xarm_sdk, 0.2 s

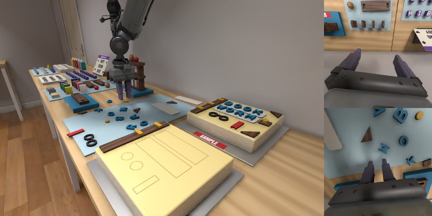R 285 -134 57, 0 0 -100, -99 -13 0, 25. L 429 405 267, 0 0 -100, 0 100 0, 94. Base. Camera 89 -811 287, 45 80 -39, 87 -50 -1
right.set_servo_cartesian([285.1, -133.8, 57.2, -180.0, -0.1, -82.3])
right.set_gripper_position(230)
left.set_servo_cartesian([429.4, 404.9, 267.1, 179.9, 0.0, -180.0])
left.set_gripper_position(850)
base.move(0.0, 0.0, 0.0)

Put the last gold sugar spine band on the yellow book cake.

right.set_servo_cartesian([295.4, -83.3, 50.7, -180.0, -0.1, -68.8])
left.set_servo_cartesian([429.5, 405.0, 267.2, 180.0, 0.0, -180.0])
